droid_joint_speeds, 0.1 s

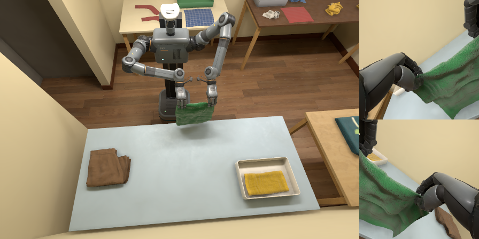R joints 95 39 -88 111 35 -79 101, 601 85 290, 38 3 -93, 92 6 38, 2, tips 18 41 121, 25 60 124, 6 59 124, -13 56 121. L joints -16 147 -2 126 15 -23 134, 590 275 294, 38 3 -93, -92 -6 -38, 1, tips 17 -42 122, 25 -61 125, 6 -59 124, -13 -54 121. Torso joints 649. Base. Camera 1262 52 1329, -47 1 -88, 2 100 0

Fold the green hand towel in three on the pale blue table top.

[0.00, 0.00, 0.00, 0.00, 0.00, 0.00, 0.00, 1.00, 0.000, 0.000, 0.000, 0.000, 0.000, 0.000, 0.000, 0.000, 0.000, 0.000, 0.000, 0.000, 0.00, 0.00, 0.00, 0.00, 0.00, 0.00, 0.00, 1.00, 0.000, 0.000, 0.000, 0.000, 0.000, 0.000, 0.000, 0.000, 0.000, 0.000, 0.000, 0.000, 0.000, 0.000, 0.000, 0.00]
